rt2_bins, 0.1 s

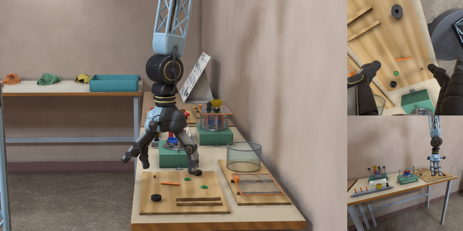R 417 -350 62, 4 1 -100, -73 69 -2, 124, tips 0 -76 176, 30 124 157, 0 71 178, -30 124 157. Camera 5 -1648 484, 31 93 -20, 95 -31 0

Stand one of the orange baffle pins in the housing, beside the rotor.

0 127 128 127 129 127 114 74 128 130 128 128 128 128 128 125 128 128 128 128
